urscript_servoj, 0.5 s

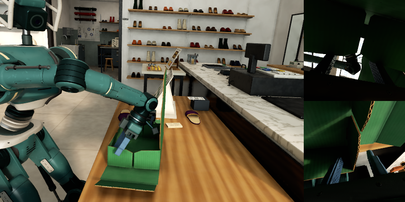R joints 99 10 -122 68 -59 97 -150, 448 -124 76, -46 -28 -84, 36 -92 11, 55. L joints 50 51 -70 77 -18 62 -107, 491 144 88, 5 -100 -8, 100 5 0, 72. Torso joints 355. Base. Camera 675 -894 484, -13 96 -26, 99 15 5
servoj([1.7234, 0.1811, -2.1280, 1.1894, -1.0239, 1.6947, -2.6264]) # right
rq_move(128) # right
servoj([0.8661, 0.8830, -1.2163, 1.3471, -0.3087, 1.0737, -1.8595]) # left
rq_move(89) # left
set_torso([0.355])
set_base([0.000, 0.000, 0.0000])

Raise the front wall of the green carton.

servoj([1.8986, 0.5342, -2.1290, 1.5178, -1.1019, 1.4056, -2.4796]) # right
rq_move(229) # right
servoj([0.8637, 0.8680, -1.2270, 1.3191, -0.3221, 1.0783, -1.8635]) # left
rq_move(87) # left
set_torso([0.353])
set_base([0.000, 0.000, -0.0003])
